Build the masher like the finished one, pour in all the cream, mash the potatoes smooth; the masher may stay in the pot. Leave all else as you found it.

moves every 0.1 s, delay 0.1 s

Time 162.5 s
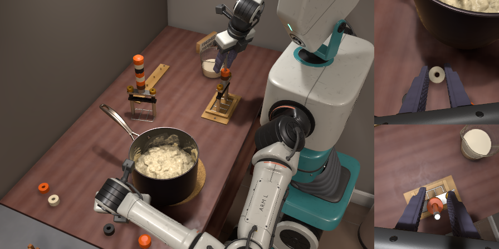C544 R530693522481595526580500559040e587615563 L462728399503590543600500493028e526674334

R501487544504496504500 L500447500e489497504
R511491548505496504500 L500445501
R519494548505496504500 L501445502
R523496547505496504500 L504446506
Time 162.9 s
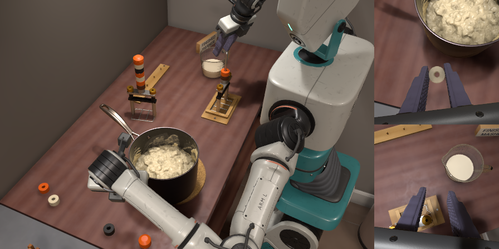C544 R531687542473591530576501565040e601619571 L462703400503590543600500493028e522671335

R524496547505496504500e554524515 L510450516
R523496547504496503500e554527511 L516458527
R523496547504496503500e552532507 L522471538
R523497547505496503500 L526483545
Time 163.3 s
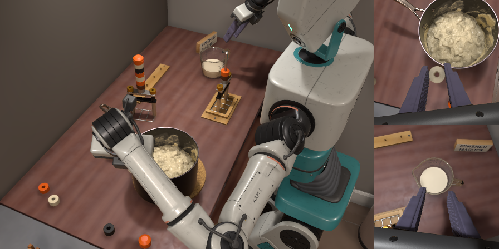C544 R540686560467588533572501569040e625630579 L466685406502590543600500493028e515664338

R522497544505497503500 L527490547
R520497539504497503500 L528493548
R515497530503498502500 L528494548
R510498520502499501500 L528494549
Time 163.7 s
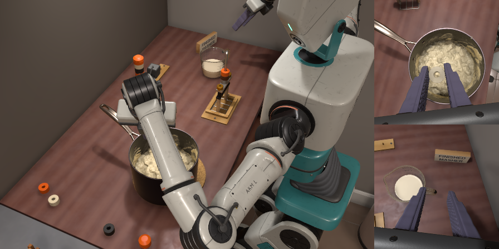C544 R550685581460584537568501574040e645646579 L480679428502591542600500493028e509657342

R505499509 L527494549e483473517
R501500503501500500500 L528494549e483470520
L528493548e483468525
L528494549e483467530
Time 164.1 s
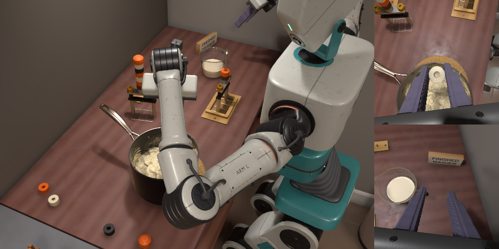C544 R552684585459583538567500574040e649651578 L492676449502591542600500493028e501645350

L528494549e484466535
L528493549e486466539
L528493550e489466543
L527493550e493467546
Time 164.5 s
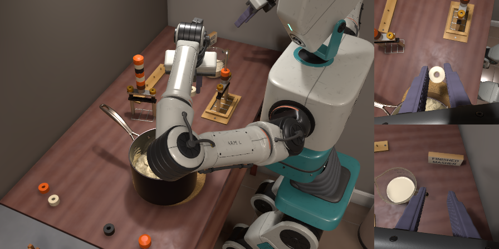C544 R552684585459583538567500574040e649650578 L505674470502591542600500493028e494629366

L527493550e496470548
L528493550e500473550
L528493550e504475551
L527492550e507478550
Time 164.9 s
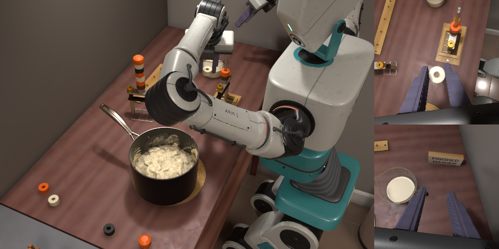C544 R552684585459583538567500574040e649651578 L515671488503591542600500493028e493615388

L526493548502500500500e510482548
L524494544e512486544
L518495534e511491533
L512496522e508495521
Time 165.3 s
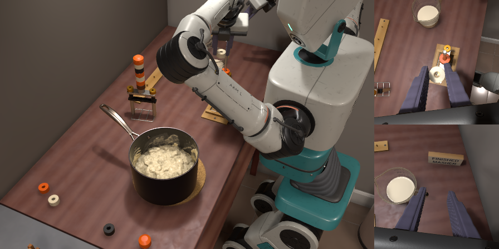C544 R552684585459583538567500574040e649650578 L528668510503590543600500493028e497607410

L505498511e504498509
L501499504e501499502
hold
hold
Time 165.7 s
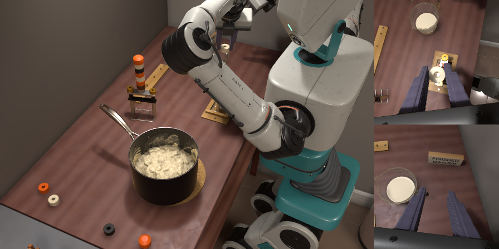C544 R552684585459583538567500574040e649651578 L530668515503590544600500493028e500606416

L503502506
L506504512
L507506512
L504507509
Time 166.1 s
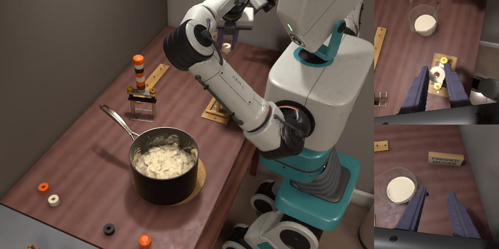C544 R552684585459583538567500574040e649651578 L532669518503590543600500493028e500605418

L502508504
L501510501
L500516500
L500523500
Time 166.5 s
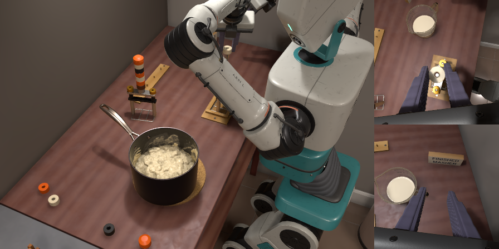C544 R552684585459583538567500574040e649651578 L533673519503590544600500493028e501606421

L500532500
L500536500
L500530500e497504506
L500520500500501499512e499502504
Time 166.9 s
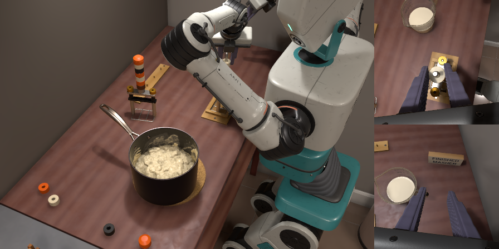C544 R552684585459583538567500574040e649651578 L533687519503590544600500493028e499609424

L500510500e500501502
L500503499500500500500e500501501
hold
L500500500
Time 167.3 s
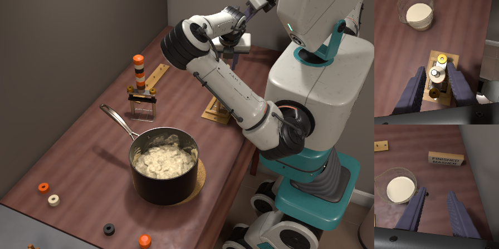C544 R552684585459583538567500574040e649651578 L533691519503590544600500493040e499609425

hold
hold
hold
L499496492500499500500
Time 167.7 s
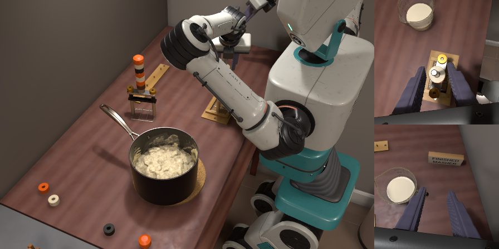C544 R552684585459583538567500574040e649651578 L533691519503590544600500493040e499609425

L497491482499497500500
L491487470499494500500
L483486462499493499508
L470491460499492499500
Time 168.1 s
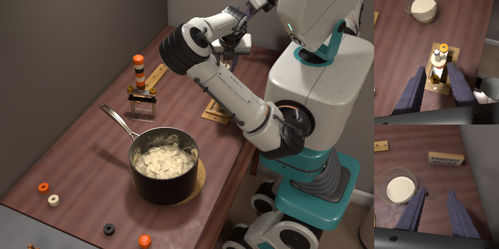C544 R552684585459583538567500574040e649651578 L531687512501590543600500498040e498607417

L460497463499492499500
L455501466498492500500e493512457
L454502468498492500500e495513460
L454502469498492500500e496516462
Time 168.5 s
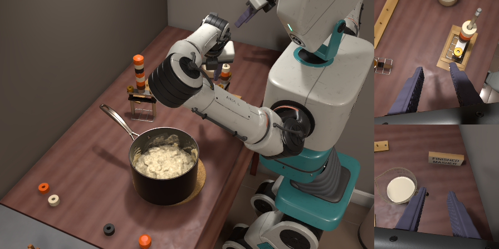C544 R552684585459583538567500574040e649651578 L513685494497591542599499511048e494611397

L453502468498492500500e497519464
L452502468498491500500e499519466
L453502468499491500500e501518469
L453502469499492500500
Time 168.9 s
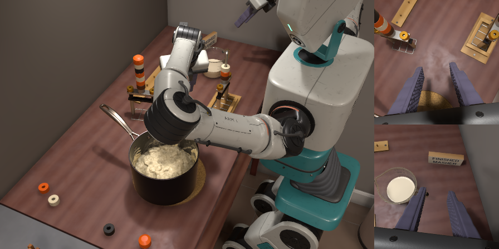C544 R552684585459583538567500574040e649651578 L493686480493591540597498523048e493619380

L453502469498492500500
L453503468498492500500
L454502468498491500500
L454502468498491500500e504511485
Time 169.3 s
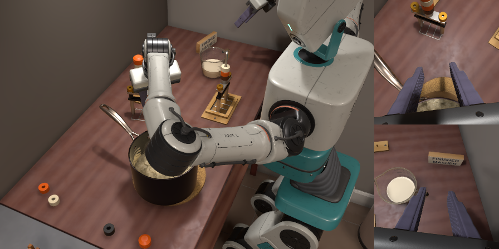C544 R552684585459583538567500574040e649651578 L472687466489592537594498535048e493628369

L453502469499492500500e504509488
L453502469499492500500e503509490
L454502468498492500500e501508493
L454502468498492501500e499506497
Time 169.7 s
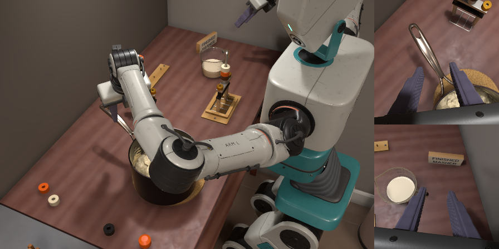C544 R552684585459583538567500574040e649651578 L452688453485593534589497546048e495633363

L453502468498491501500e497508499
L453502469499491500500e495509502
L454502469499492500500
L454502468499492500500
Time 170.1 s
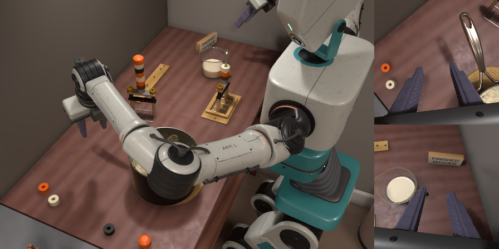C544 R552684585459583538567500574040e649651578 L431689439482593531582497557048e493637362

L454502468498492500500
L453505470498491500500
L454510473499491501500
L458522479499490501500
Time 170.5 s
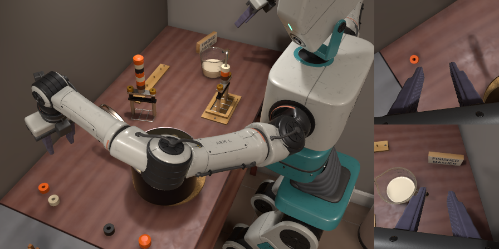C544 R552684585459583538567500574040e649651578 L411691425479594526575498567048e490638368

L462534487498490500500
L470544497498490500500
L478549505498491501500
L483550508499492501500e490517519
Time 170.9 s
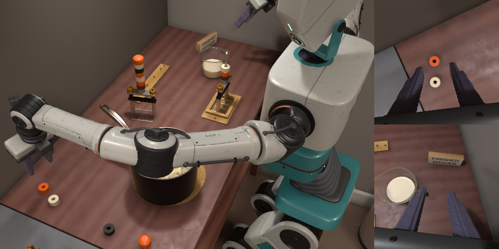C544 R552684585459583538567500574040e649651578 L397706420477595521564499577048e483642378

L486546508499493501500e491517519
L490535507499494500500e494514517
L494523506500496500500
L497510503
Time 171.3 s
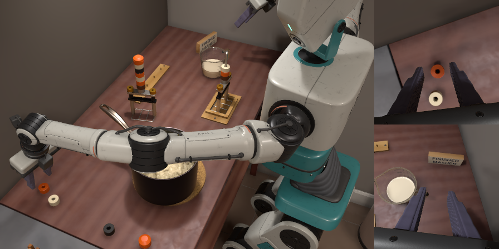C544 R552684585459583538567500574040e649651578 L391724423475595517557500582048e479650387

hold
L500500500
hold
hold
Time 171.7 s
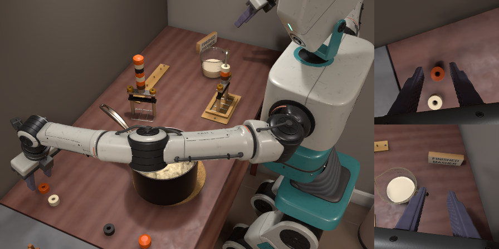C544 R552684585459583538567500574040e649650578 L391725424474595517556500583048e479651388

hold
L500508500
L500515500
L500519500
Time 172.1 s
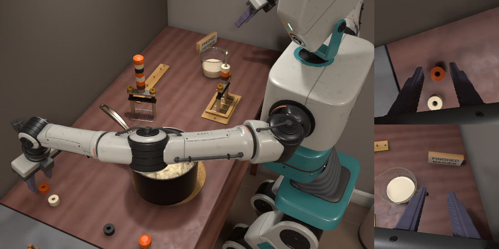C544 R552684585459583538567500574040e649650578 L391728424475595517556500583048e479652388

L500516501
L500510500
hold
L500500500
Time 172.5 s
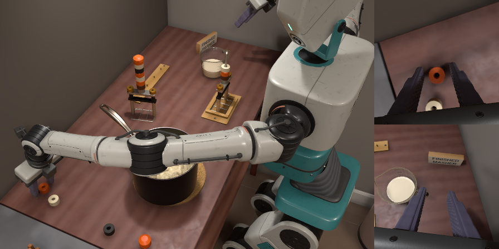C544 R552684585459583538567500574040e649650578 L391733424475595517556500583048e478655389

L500500500500500500460
L500500500500500500460
L500500500500500500460
hold
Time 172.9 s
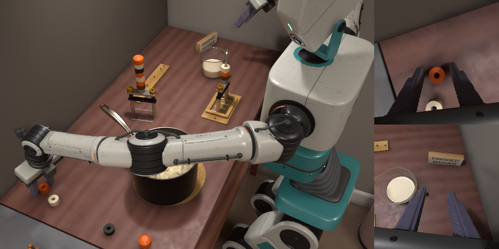C544 R552684585459583538567500574040e649650578 L391733424475595518556500583048e478655389

L500500500500500500460
L500500500500500500471
hold
hold
